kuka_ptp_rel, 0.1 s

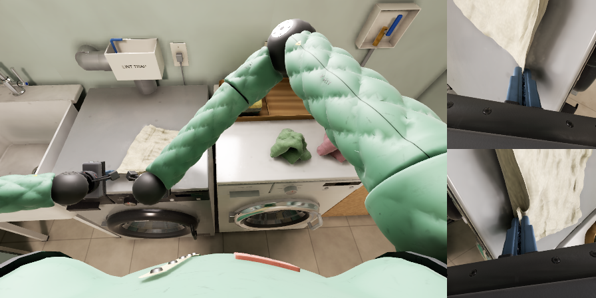R joints 83 -6 -126 116 -142 88 47, 485 203 27, 61 0 -79, 79 0 61, 2. L joints 73 83 -125 136 1 -51 3, 484 418 27, 61 0 -79, -79 0 -61, 2. Torso joints 826. Base. Head 0 56. Camera 132 9 722, 55 0 -83, 0 -100 1

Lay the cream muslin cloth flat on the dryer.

R: GRIP(0.0)
L: PTP_REL {A1 -0.02, A2 0.14, A3 0.01, A4 -0.06, A5 -0.01, A6 0.47, A7 0.09}
L: GRIP(0.0)
